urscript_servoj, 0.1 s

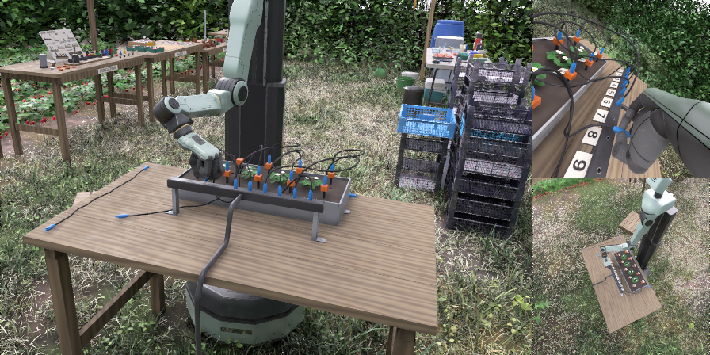R joints 25 9 86 41 -99 -92, 507 -56 914, 2 5 -100, 30 95 6, 0, tips 22 43 128, 25 66 131, 8 54 76, -13 51 68. Torso joints 819. Base. Camera 1880 298 1507, -92 -11 -38, -13 99 3
servoj([0.4433, 0.1656, 1.5087, 0.7080, -1.7357, -1.6092])
rq_move(255)
set_thumb([0.022, 0.043, 0.128])
set_index([0.025, 0.066, 0.131])
set_middle([0.008, 0.054, 0.076])
set_ring([-0.013, 0.051, 0.068])
set_torso([0.819])
set_base([0.000, 0.000, 0.0000])

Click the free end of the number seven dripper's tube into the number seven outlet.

servoj([0.4099, 0.2065, 1.4249, 0.7028, -1.7091, -1.6435])
rq_move(254)
set_thumb([0.025, 0.064, 0.117])
set_index([0.030, 0.044, 0.114])
set_base([0.000, 0.000, -0.0001])
